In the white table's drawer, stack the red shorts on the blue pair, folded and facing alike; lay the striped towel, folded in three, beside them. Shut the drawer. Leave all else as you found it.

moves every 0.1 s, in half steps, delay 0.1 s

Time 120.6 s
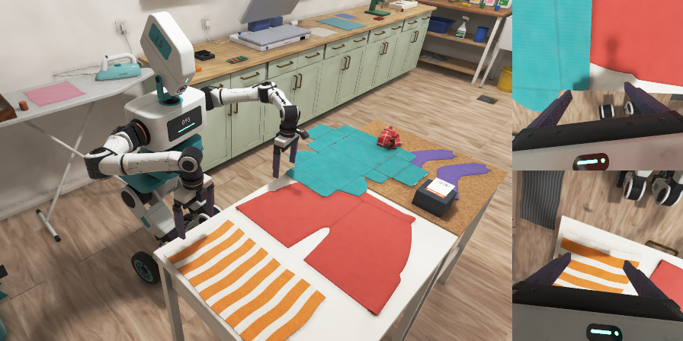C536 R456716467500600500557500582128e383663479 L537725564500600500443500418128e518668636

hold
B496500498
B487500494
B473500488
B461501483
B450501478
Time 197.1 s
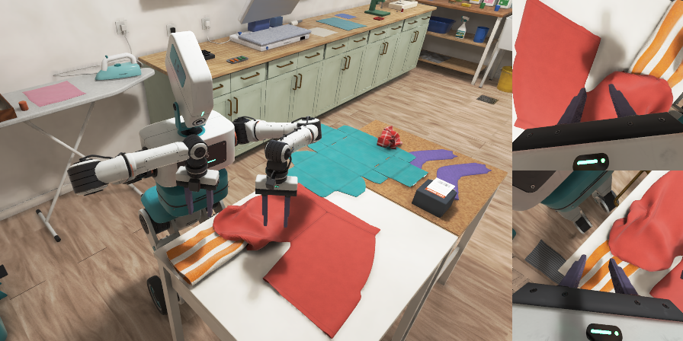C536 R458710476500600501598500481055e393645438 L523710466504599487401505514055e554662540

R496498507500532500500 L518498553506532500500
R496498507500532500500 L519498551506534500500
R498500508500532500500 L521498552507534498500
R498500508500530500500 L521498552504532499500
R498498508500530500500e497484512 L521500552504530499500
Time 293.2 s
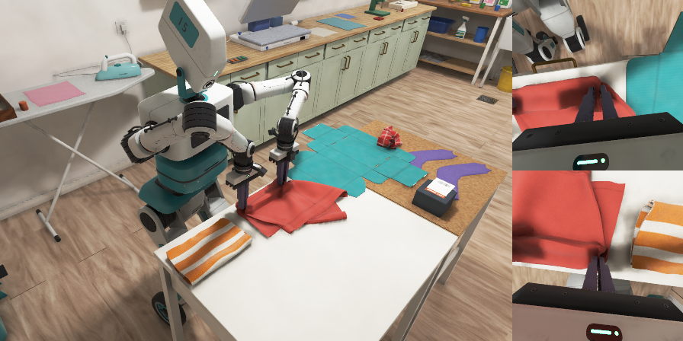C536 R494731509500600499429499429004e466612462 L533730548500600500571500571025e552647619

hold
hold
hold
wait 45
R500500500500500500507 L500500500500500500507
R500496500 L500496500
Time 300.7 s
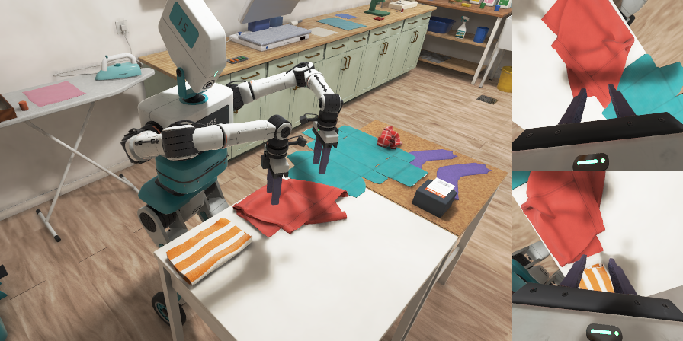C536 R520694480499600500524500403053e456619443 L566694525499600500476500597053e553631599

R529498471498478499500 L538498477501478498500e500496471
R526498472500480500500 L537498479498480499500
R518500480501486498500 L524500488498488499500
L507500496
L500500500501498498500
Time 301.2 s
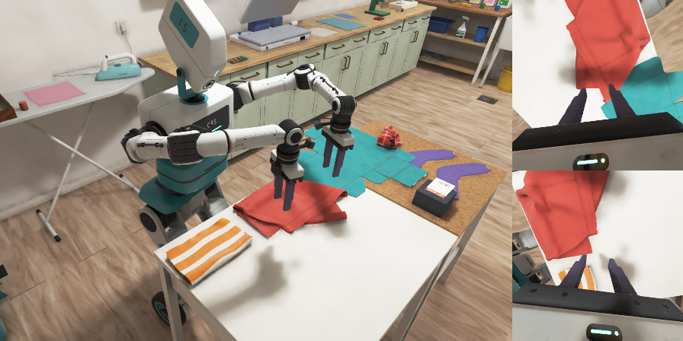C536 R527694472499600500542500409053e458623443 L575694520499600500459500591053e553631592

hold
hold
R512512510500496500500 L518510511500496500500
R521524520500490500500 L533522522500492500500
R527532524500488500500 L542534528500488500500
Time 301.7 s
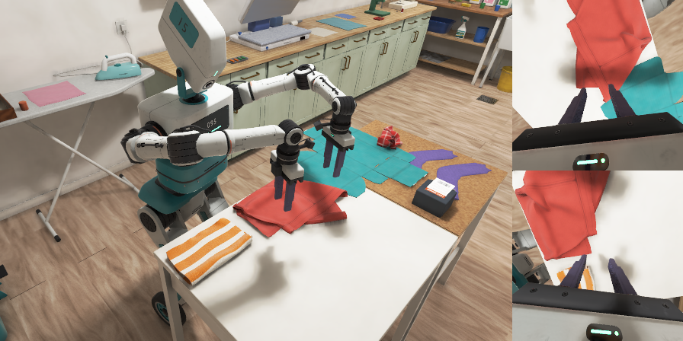C536 R528694473500600500544500410053e459623443 L576694521500600500457500590053e553631592

R525536523500488500500e528514520 L540538528500486500500
R523540521500486500500 L539540525500484500500
R523546523500484500500 L539544525500484500500
R523550521500484500500 L537550525500484500500
R520552518501484498500 L531552521501484498500
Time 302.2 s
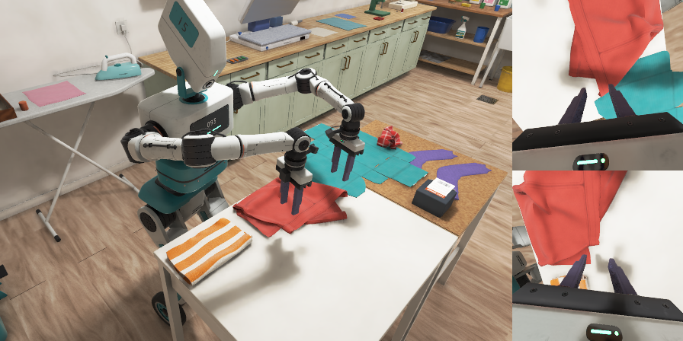C536 R535705479499600500555500416053e467629449 L587705528499600500445500584053e555637595

R517554515501484498500 L526552518501484498500e503516503
R513556512500484500500 L521554512501484498500
R512558510500486500500 L516556509500486500500
R509558507501490498500 L510560507500490500500
R505556504501492498500 L507558504498492499500
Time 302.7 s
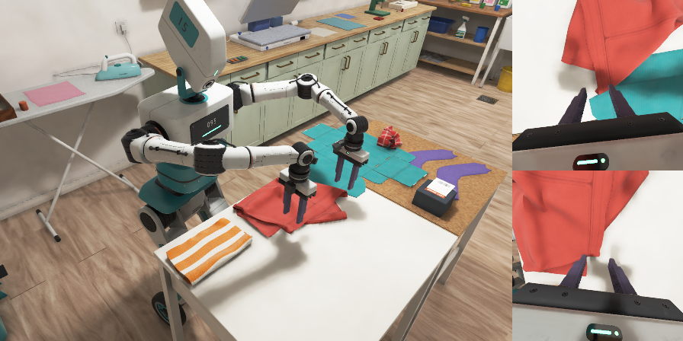C536 R539720483499600500567500425053e473638452 L594720532500600500433500575053e556643596

R501556502500492500500 L504554501499494498500
R501552502 L502548501501496498500
R502544501 L500540500e503514490
R501524498 L500522500e502506494
L500508500
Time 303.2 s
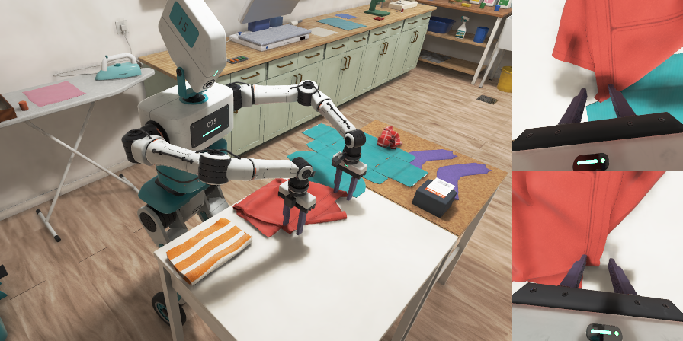C536 R540734484499600500570500429053e475646453 L595734533500600500430500571053e557649595

R500500500
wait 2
R500502500 L500502500
R500504500 L500504500
hold
R500504500 L500504500
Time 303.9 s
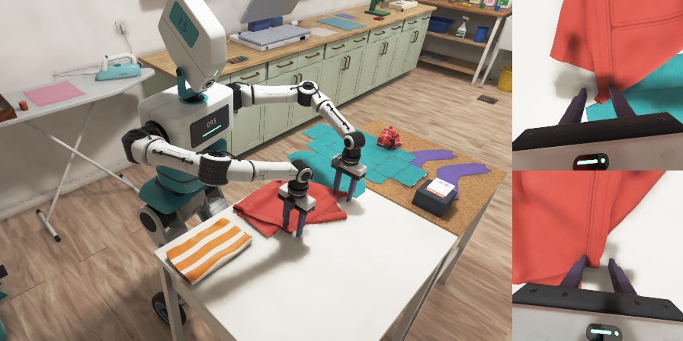C536 R540736483500600500570500429053e475646453 L595735533500600500430500571053e557650595

hold
R500504500500500500492 L500506500500500500491
hold
R498504501500500500483 L499504502500500500482
R495504503 L496504505
R495502505500500500491 L494504507500500500473
R494502507 L495502505
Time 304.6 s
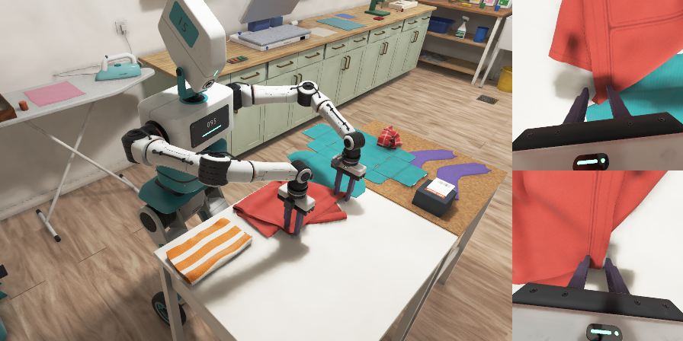C536 R539736484500600500570500429036e475647453 L595735533500600501430500571035e557650595

R495502505500500500490 L496504505498500499490
R494504507 L494504507500500500490
R494506507498500499491 L493506509500500500492
R494504507 L493508509
R494506507500500500500 L493508509
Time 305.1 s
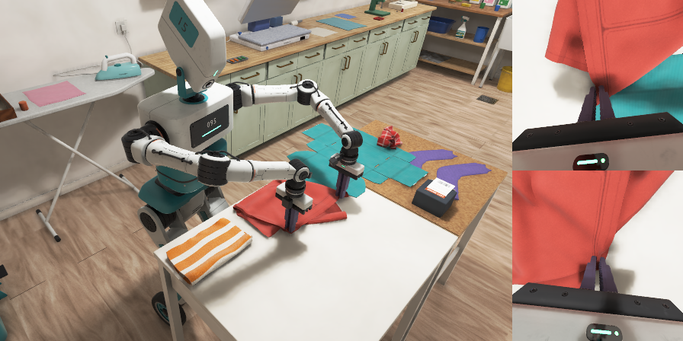C536 R538736486500600500570500429008e475646452 L594735535501600500430501571009e556649598

R492506506 L493508509
R492506506 L491508510
R494506507 L491508510
R494506507 L493508509
hold
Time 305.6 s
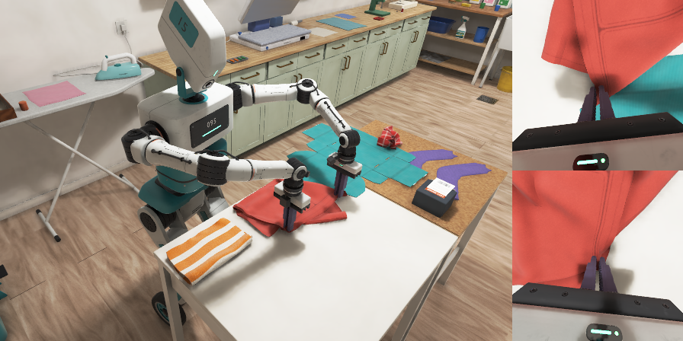C536 R536736487500600500570499429008e474645452 L592735536501600499430501571009e556649600

L496510505
hold
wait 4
R498504501500500500495 L497508503
R497492503 L496496505503498503500
R497478503501498502500 L495480505503498505500
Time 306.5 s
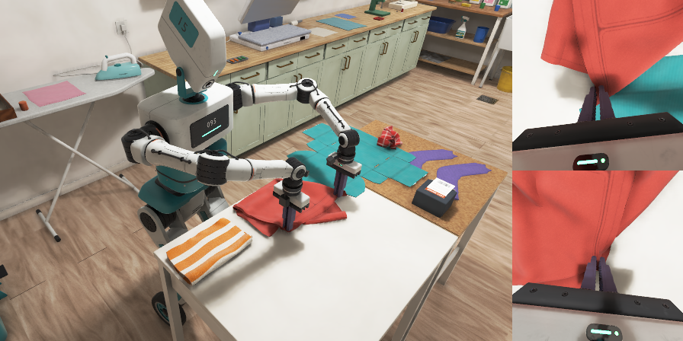C536 R536736487500600499570499429007e474645452 L592735536501600500430501571008e556649601

R496464501 L493466504501498502495
R494456498500500500500 L493458502
R494454500 L491454502500500500500
R491452502498500499500 L489454503
R489452501 L489454503498500499500
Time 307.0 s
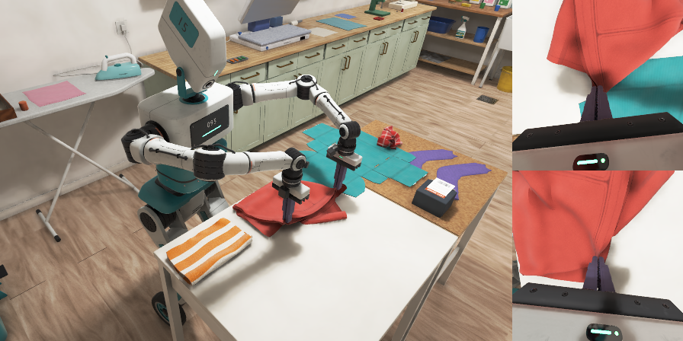C536 R534726488500600500570500429003e472640450 L590725537500600500429500571003e556646602

R487452501498500499500 L486452504
R485452500 L482452503498500499500e494476515
R485452502 L481454503e492474514
R483456501498500499500 L482458505
R483458501 L482462505500500500500
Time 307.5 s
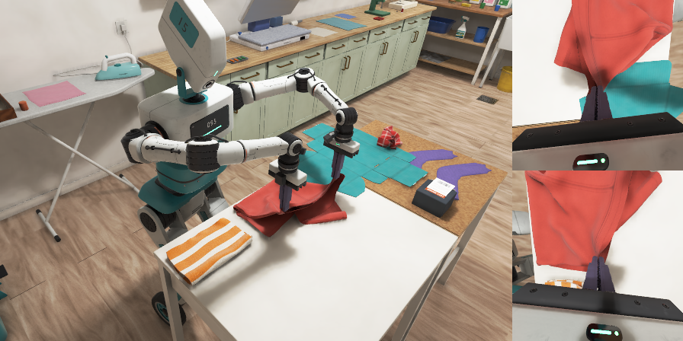C536 R531712488501600499571498429003e469632449 L585712538501600499429502571003e554640607

R483462501 L481464503
R485468502500500500500 L482468503
R491482502 L491482504500500500500
L498494501
R500500500
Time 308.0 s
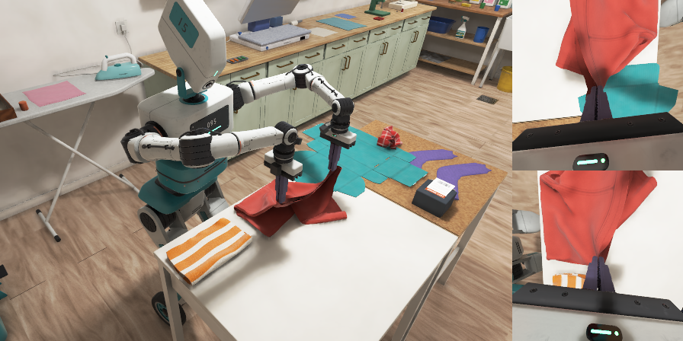C536 R527705489502600498570497429003e465627447 L581705539501600498429502571003e553637610

hold
hold
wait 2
R494482500499500498500 L495482503499500498500
R489462503497500497500 L488462505497500497500
R486450504495500496500 L486450506497500495500
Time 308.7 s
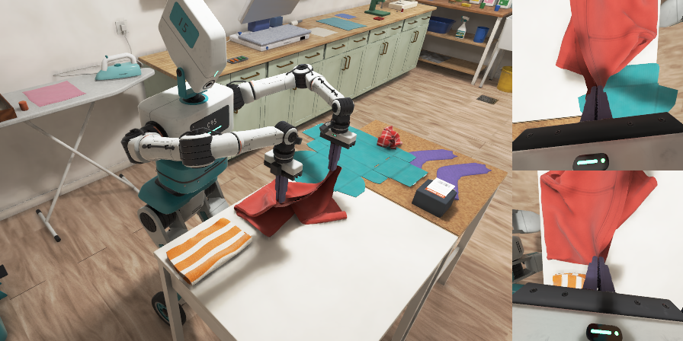C536 R527703489502600498570497429003e464626447 L581704539502600498429503571003e552637611

R487450503497498497500e482466503 L486450504
R488450499497500497500 L487450503497500497500
R490448499497500497500 L487446501497502497500
R489444501495500496500 L487444501497500497500e489476509
R490442499495500496500 L489444501497500497500
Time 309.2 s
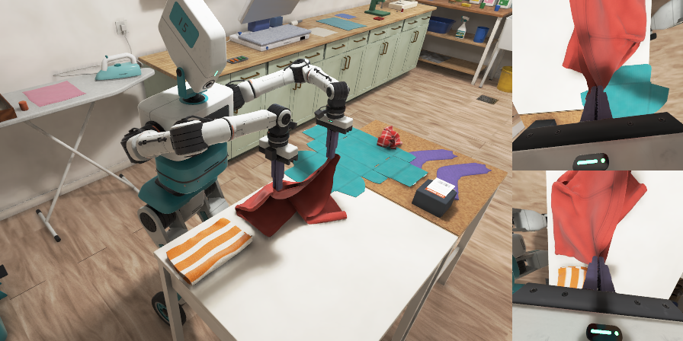C536 R524689489506600494570492430003e460618448 L577690540505600494430508571003e550633615

R490442497497500497500 L490440499497500495500
R490440497497500497500 L490438499497500495500
R491438495495500496500 L490438497495500495500
R493436496495500495500 L493438496495500495500
R493434494495500495500 L493434494495500495500e489472495
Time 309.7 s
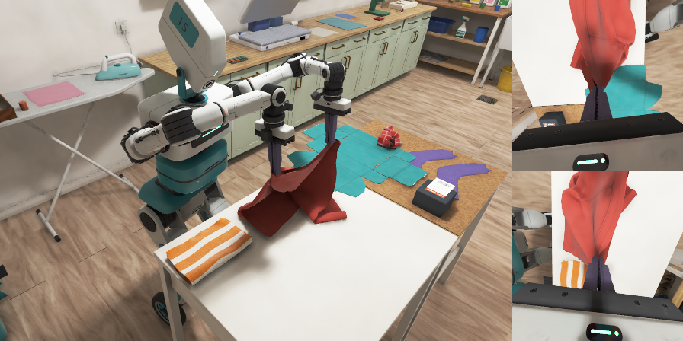C536 R521673489509599490570487430003e455610450 L575673540510599491430513570003e548627616

R494432490493500494500 L494432492495500495500e487470494
R497432489492500492500 L496430493492502492500e488474497
R499428487489500489500 L499428489489502489500e487476501
R500426485487500488500 L500426485489500487500
R501424482487500488500 L502424484487498486500
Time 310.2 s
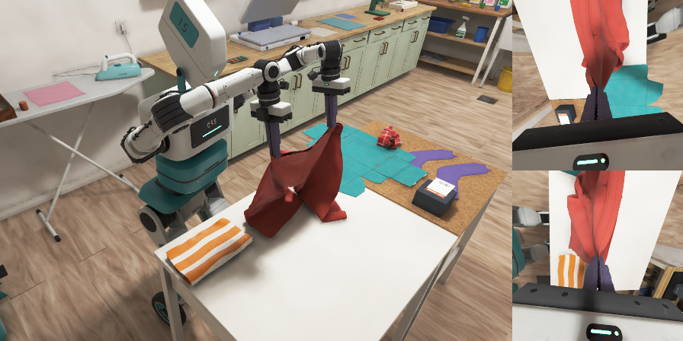C536 R520654486517597484569477431003e449603453 L573655538516597484432523569003e545620615

R506424479485500487500 L505424481487500486500
R508422477485500487500e477470523 L507424481487500488500
R508426477485500486500e477472523 L508424479487500486500
R511428476487500486500e482478520 L508428477487500486500
R513432475487500486500 L511432476485500486500
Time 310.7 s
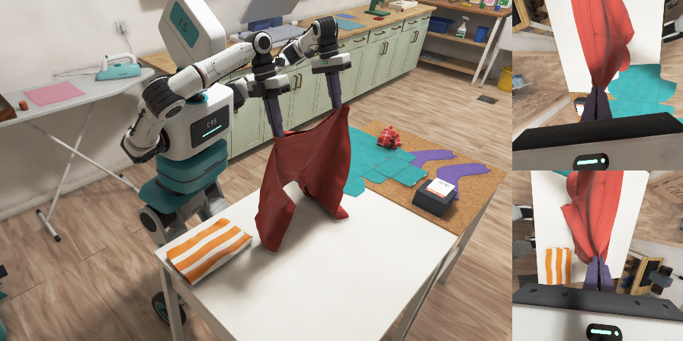C536 R521634481528592472565460435003e444595458 L575634533528592473435539565003e541613612

R516438473485500486500 L515438477485500486500
R520442472483500485500 L522442475486500484500e488482492
R526442468482500483500 L526442468483500481500
R534444460483500481500 L534444462483500481500
R542448456483500481500 L540448455483500481500
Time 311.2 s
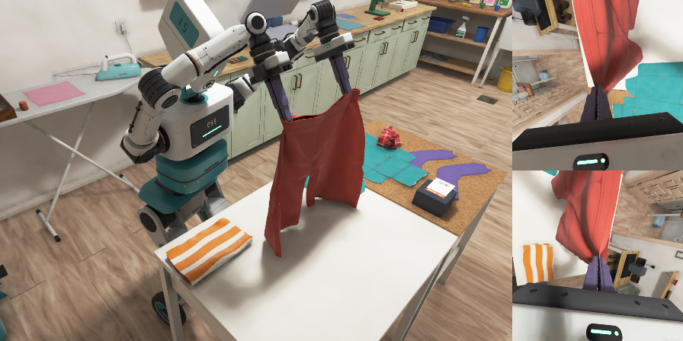C536 R526617473540583460559444442003e441592463 L579617526540583460442556559003e539608609

R547454451482500483500 L545454450482500483500
R547458451482500483500 L547460451482500483500
R546468453482500483500 L548468453483500481500e504500487
R544478454482500483500 L546478455483500481500e507504491
R543486456484500483500 L543484458484500483500e508508492
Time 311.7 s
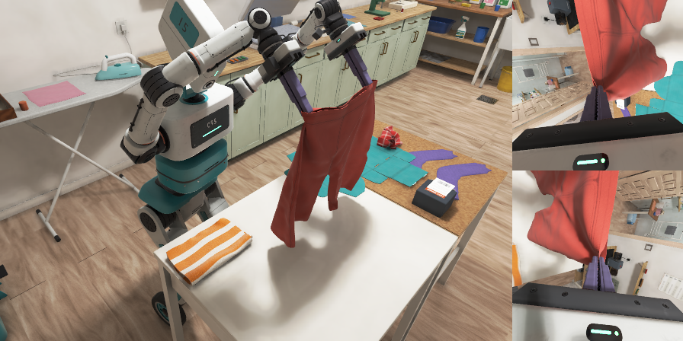C536 R538605460552568448548427452003e443591464 L591605513552568448452573549003e539607603

R543490458486500484500 L543490458485500486500
R540492459487500486500 L542494460485500486500
R540494461487500486500 L540494461485500486500
R539494463487500486500 L539494463487500488500
R537494463487500488500 L538492461487500488500
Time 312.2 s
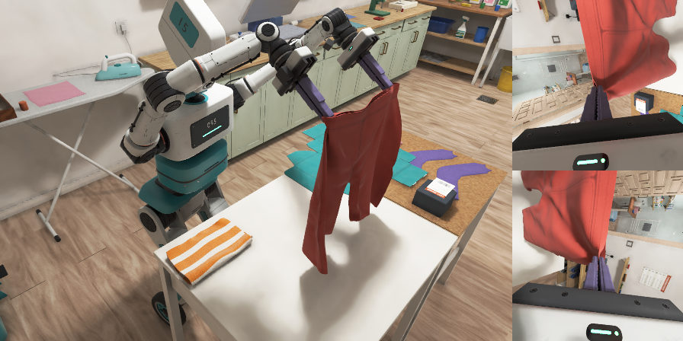C536 R549602448560553440538415462003e445594462 L603603501560553440463585538003e542610600

R537494463489500489500 L537494463489498489500
R534494468491500489500 L534496468491498489500e505504483
R520496481494498492500 L520496481494500492500
L505496495
R498498499498500499500
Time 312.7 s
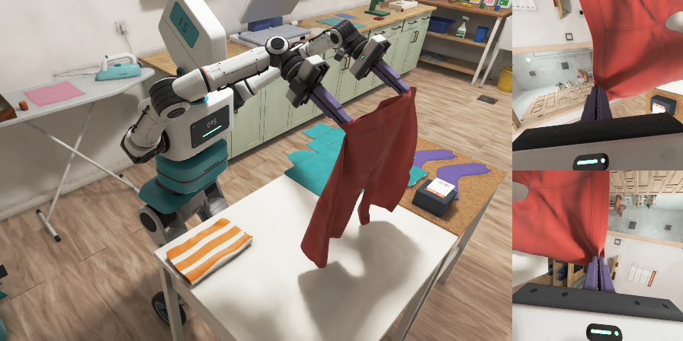C536 R558601439564542436530409470003e447597460 L611602492564543436470590530003e544612595

hold
hold
hold
hold
hold
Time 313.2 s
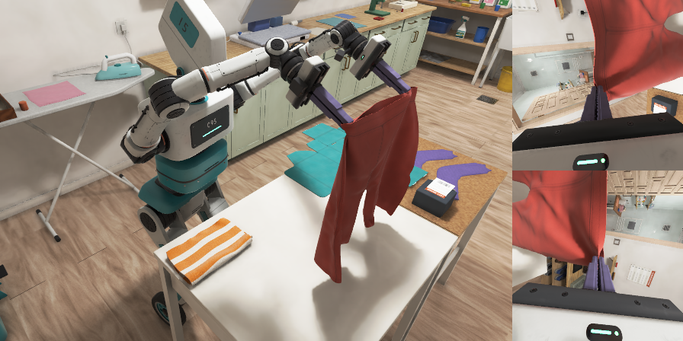C536 R558601439564542436530409471003e447597459 L611601492564542436471591530003e544612595

hold
hold
hold
hold
hold
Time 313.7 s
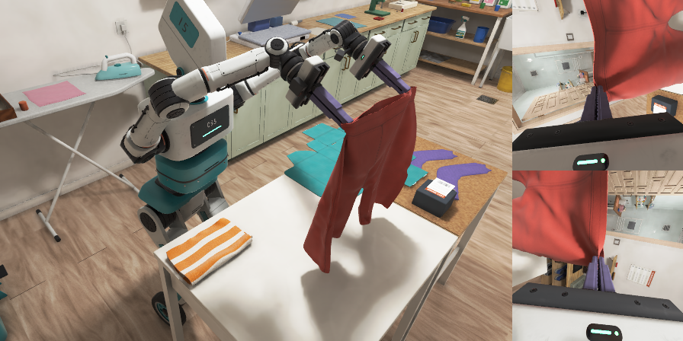C536 R558601439564542436530409471003e447597460 L611601492564542436471591530003e544612595

hold
hold
hold
hold
hold
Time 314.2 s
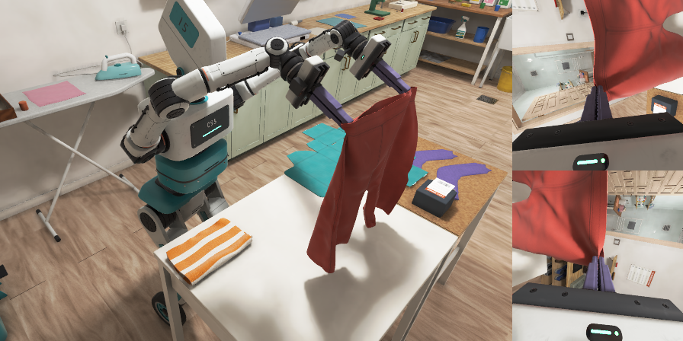C536 R558601439564542436530409471003e447597460 L611601492564542436471591530003e544612595

hold
hold
hold
hold
hold
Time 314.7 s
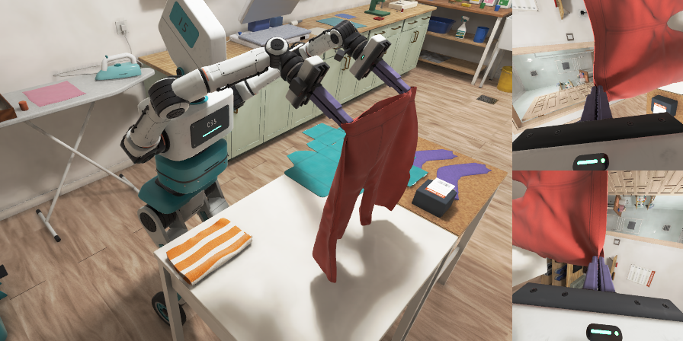C536 R558601439564542436530409471003e447597459 L611601492564542436471591530003e544612595

hold
hold
hold
hold
hold
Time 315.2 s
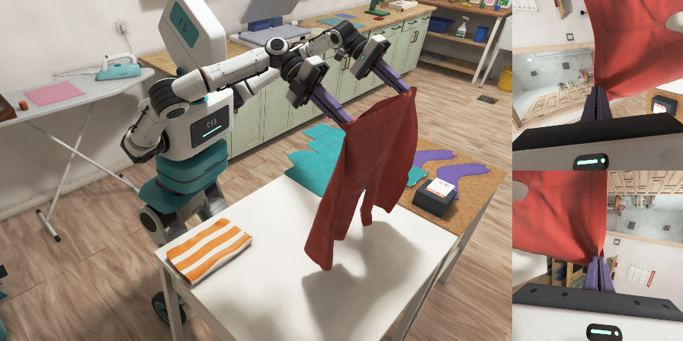C536 R558601439564542436530409471003e447597459 L611601492564542436471591530003e544612595

hold
hold
hold
hold
hold
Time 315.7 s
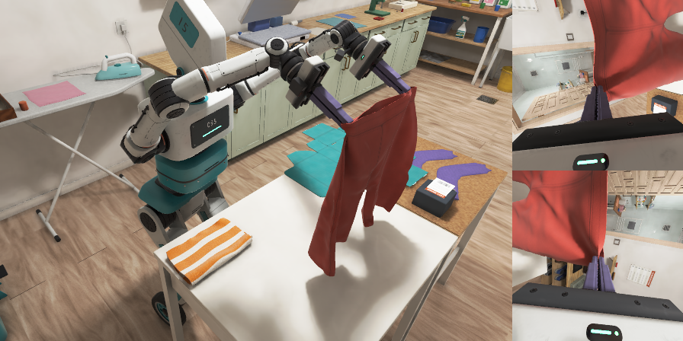C536 R558601439564542436530409471003e447597459 L611601492564542436471591530003e544612595

hold
hold
hold
hold
hold
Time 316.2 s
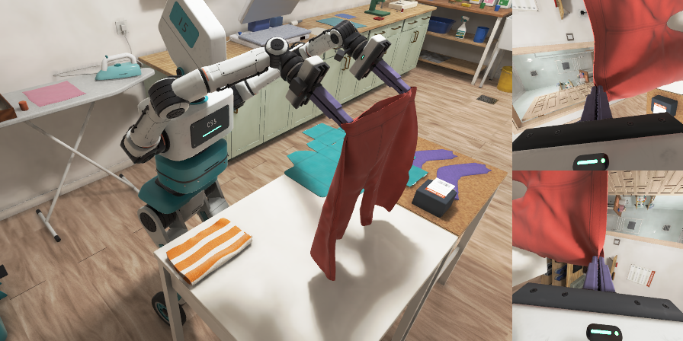C536 R558601439564542436530409471003e447597459 L611601492564542436471591530003e544612595

hold
hold
hold
hold
hold
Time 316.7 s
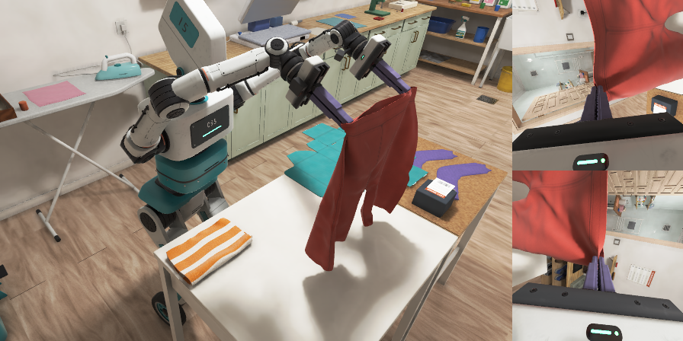C536 R558601439564542436530409471003e447597459 L611601492564542436471591530003e544612595

hold
hold
hold
hold
hold
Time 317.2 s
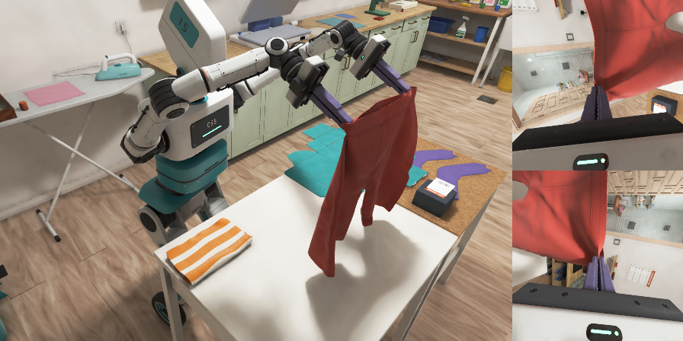C536 R558601439564542436530409471003e447597459 L611601492564542436471591530003e544612595

hold
hold
hold
hold
hold
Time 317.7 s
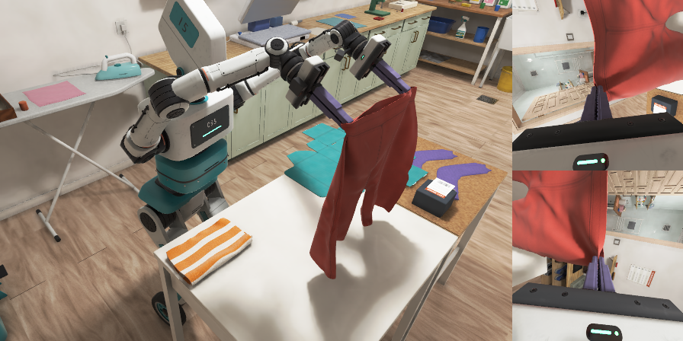C536 R558601439564542436530409471003e447597459 L611601492564542436471591530003e544612595

hold
hold
hold
hold
hold
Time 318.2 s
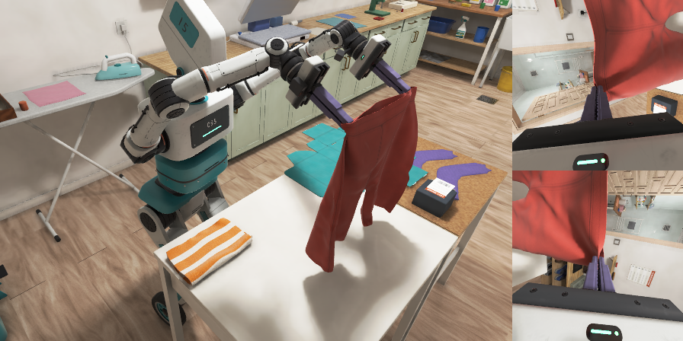C536 R558601439564542436530409471003e447597459 L611601492564542436471591530003e544612595

hold
hold
hold
hold
hold
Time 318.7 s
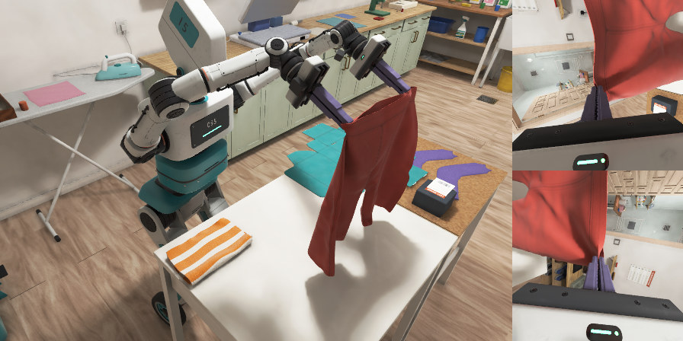C536 R558601439564542436530409471003e447597459 L611601492564542436471591530003e544612595

hold
hold
hold
hold
hold
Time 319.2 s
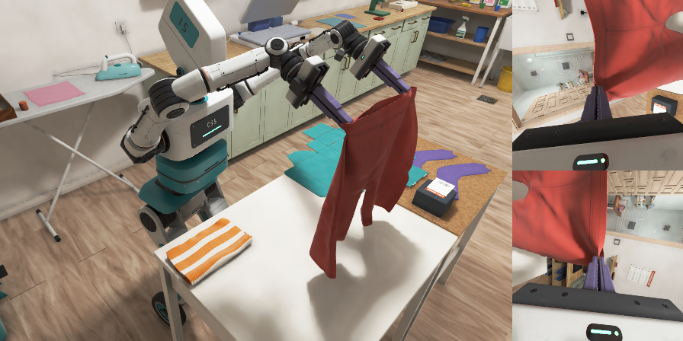C536 R558601439564542436530409471003e447597459 L611601492564542436471591530003e544612595

hold
hold
hold
hold
hold
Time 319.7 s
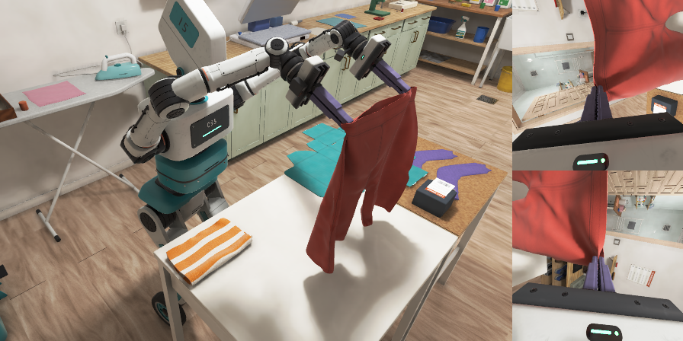C536 R558601439564542436530409471003e447597459 L611601492564542436471591530003e544612595

R514500487495500495500 L514500485495500495500
R528502473492500492500 L528502473492500492500
R534508466492500492500 L534508466490500491500
R534508466491500489500e511510497 L534508466488500490500
R534508468489500489500 L534506466489500489500
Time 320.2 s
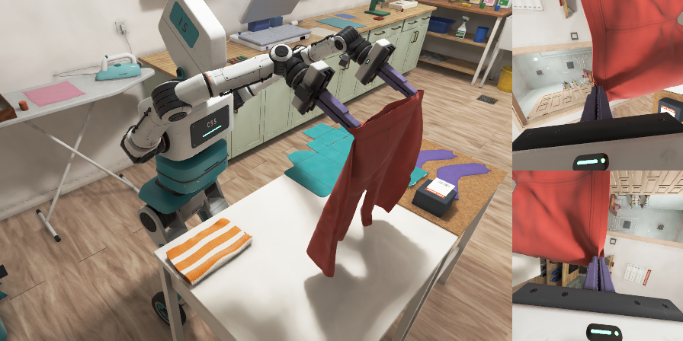C536 R563602435566536434526407474003e450599458 L616602488566537434474593526003e545615592

R534508468489500489500 L534508466489500489500
R535514464491500489500 L535512464489500489500
R537516465489500489500 L537516465489500489500e508516477
R537518463489500489500 L537518463489500489500
R540520461491500489500 L540520461489500489500
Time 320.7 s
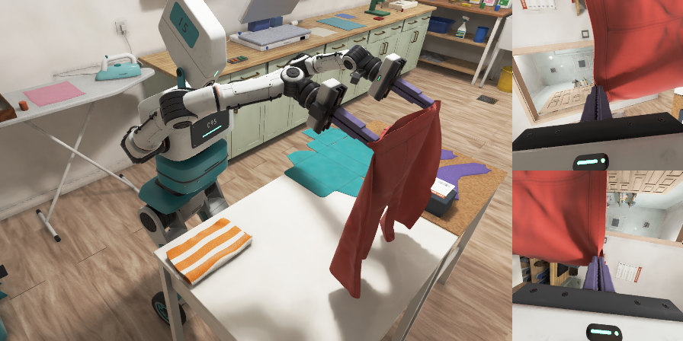C536 R573606425568523431517403484003e454603457 L626606478568523431483597517003e548620586

R540526459491500489500 L542526460491500489500
R540530461491500489500 L540530461490500491500
R528536473492500492500 L528534475492498492500
R511538489493500494500 L513538489493498494500
R489542511498500499500 L489542511498500499500
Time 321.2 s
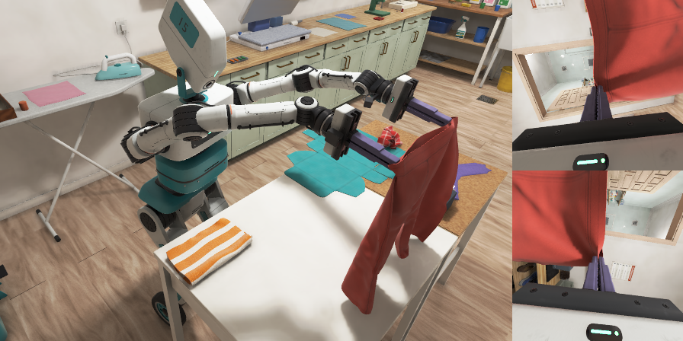C536 R583614415570512429508401492003e461612455 L636614468570512429492599508003e550628576

R470548527503500505500 L471548529503500503500
R461546537509500507500 L462546539509500507500e508500562
R460544539510500509500 L460546539510500509500
R458542538509502511500 L460542541511500511500
R458540540511502511500e478480498 L459542543511500511500
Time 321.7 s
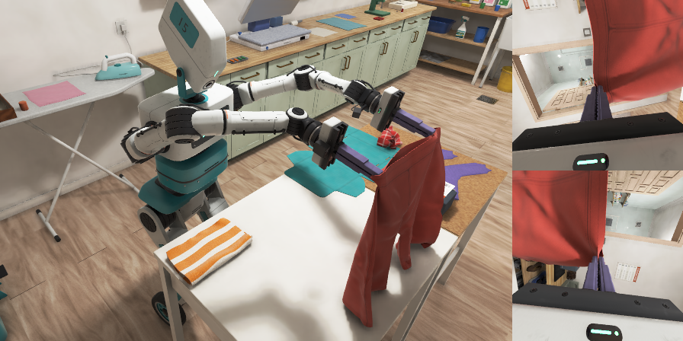C536 R576626422570516430511401488003e456610451 L629626474570516430489599512003e552630589

R455540543511500511500 L457538544511500511500
R455538543511500511500 L455540543511500511500
R455540541511500511500 L455542543511500511500
R457542542513502514500 L455544541513500514500
R457546542514502516500 L457546542516500517500
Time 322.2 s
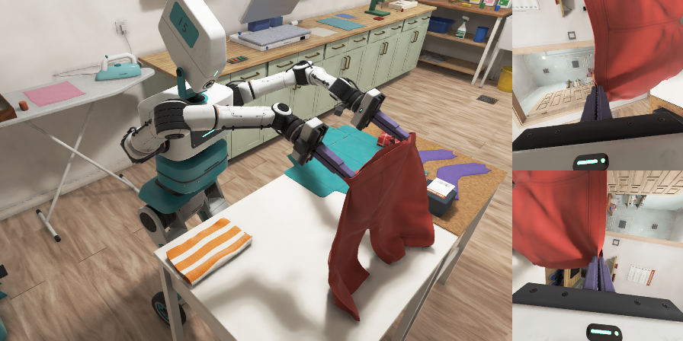C536 R564637433568530433521405478003e450606449 L617637486568530433479595521003e552631603

R457548542516500517500 L457548542518502517500e489488530
R458548540518500517500 L457548542518500517500
R457548542517500519500 L457550542519500520500
R458550540517500519500e496496501 L458550540519500520500
R460552539517502519500 L460550539517500519500
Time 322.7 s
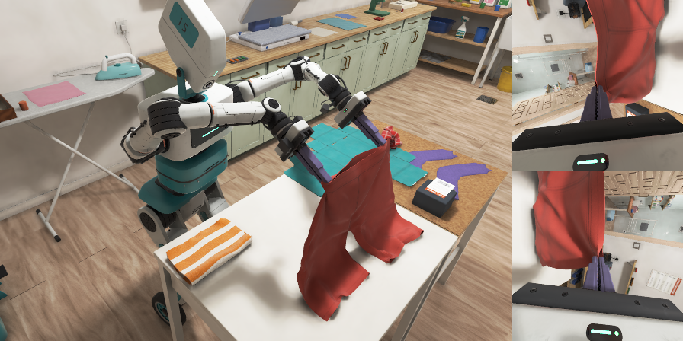C536 R553650445561550439535413464003e448605448 L606651498561550439465587535003e550630612

R460550539517502519500 L460550539518500517500
R460552539518500517500 L460550539518500517500
R461550537518500517500 L460550539518500517500
R461550537518500517500 L463550537518500517500
R465550538516500517500 L465550536516500517500
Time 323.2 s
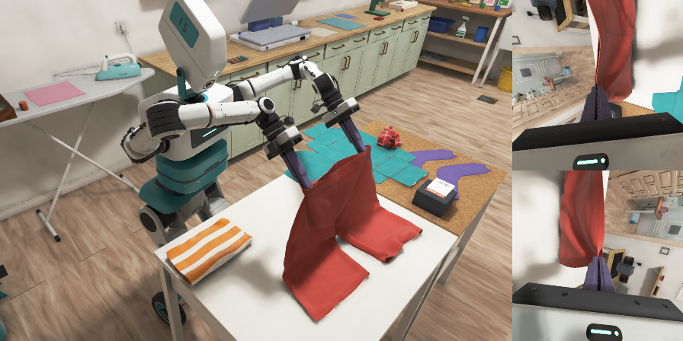C536 R542664456551569448548427451003e447606447 L595664509551569448452573549003e549631617

R466548534514500516500 L466548534514500516500e495498509
R466548532513500514500 L466548534515500514500
R466546532513500512500 L466546532513500512500
R466546532513500514500 L468548533513500512500
R469546531513500514500e507508496 L469546531513500514500
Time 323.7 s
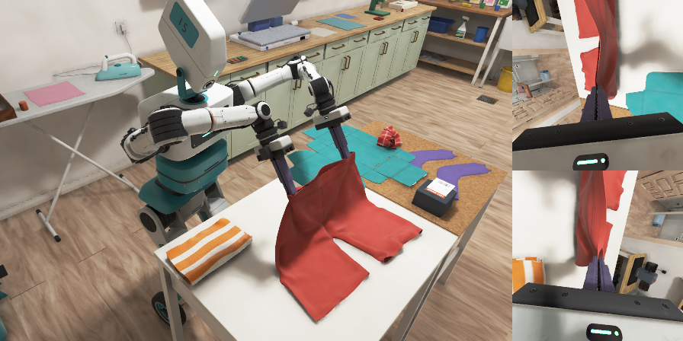C536 R532677465541581459557442442003e449610445 L586677518541581459443558557003e548632620

R471546529511500511500e507510496 L471544529513500514500
R472544527511500511500e508514494 L471544529511500511500
R472542527511500511500e508516494 L472542527511500511500
R472540525511500511500e508516494 L472540525511500511500
R475540524511500511500e508516494 L475540524511500511500
